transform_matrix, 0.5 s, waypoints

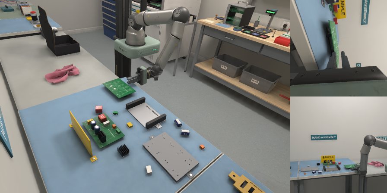R 379 -291 891, -4 -100 -7, -3 -7 100, 15. Base. Camera 1166 -855 1485, -60 54 -59, 63 78 7
matrix: 0.999 -0.028 -0.036 0.379 -0.038 -0.066 -0.997 -0.291 0.025 0.997 -0.067 0.891; gripper: 0.015
base: 0.000 0.000 0.000

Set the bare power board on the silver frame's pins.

matrix: 1.000 -0.008 0.027 0.384 0.027 -0.008 -1.000 -0.292 0.009 1.000 -0.008 0.876
